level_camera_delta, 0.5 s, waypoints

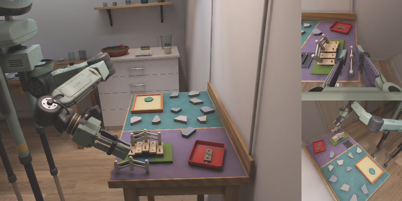R -113 419 621, 84 55 -3, -4 0 -100, 24. Base. Camera 517, -3 40 92, 100 7 0

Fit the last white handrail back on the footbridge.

R516552500499501499497 B500500500
